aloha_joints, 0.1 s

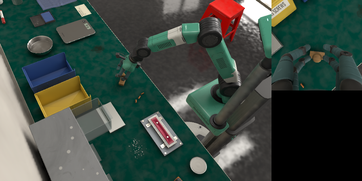R joints -51 30 95 0 30 91, 439 467 79, 27 33 -90, 77 -63 0, 33, tips 18 -24 146, 18 25 146, -18 25 146, -18 -25 146. Torso joints 637. Camera -228 879 1096, 43 -35 -83, -54 -84 7
[-0.890, 0.515, 1.662, -0.006, 0.516, 1.580, 0.26, 0.018, -0.024, 0.146, 0.018, 0.025, 0.146, -0.018, 0.025, 0.146, -0.018, -0.025, 0.146, 0.637]

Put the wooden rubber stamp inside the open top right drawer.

[-0.890, 0.523, 1.671, -0.006, 0.499, 1.581, 0.19, 0.018, -0.019, 0.146, 0.018, 0.020, 0.146, -0.018, 0.020, 0.146, -0.018, -0.021, 0.146, 0.637]
